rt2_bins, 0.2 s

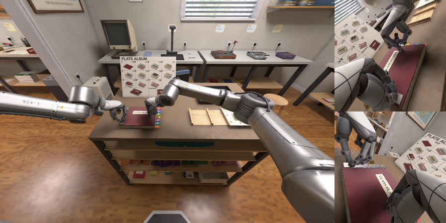R 635 110 42, 0 18 -98, 77 63 11, 0, tips 22 47 87, 19 47 133, 7 47 80, -11 44 72. L 582 264 56, -1 0 -100, -79 61 1, 2, tips 17 -42 132, 25 -56 133, 7 -65 135, -11 -47 60. Base. Head 0 42. Camera 137 1 517, 74 0 -67, 0 -100 0

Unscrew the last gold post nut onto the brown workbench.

0 128 128 128 128 128 128 255 128 128 128 128 129 128 128 128 128 128 128 128 127 128 128 128 128 194 255 128 127 127 128 128 128 128 128 128 128 128 128 128 128 128 128 128
